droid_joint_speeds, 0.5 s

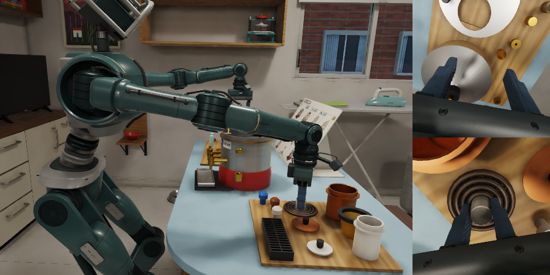R joints 83 21 -101 42 -84 76 -133, 625 -237 35, 1 0 -100, -44 -90 0, 28. L joints 86 50 -75 70 84 -100 107, 550 370 190, 0 0 -100, -100 6 0, 66. Torso joints 338. Base. Camera 266 -1037 428, 9 97 -24, 100 -9 2

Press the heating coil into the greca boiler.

[0.10, 0.05, 0.01, 0.15, 0.00, 0.08, 0.09, 0.85, 0.00, 0.00, 0.00, 0.00, 0.00, 0.00, 0.00, 0.40, 0.000, 0.000, 0.000, 0.000]
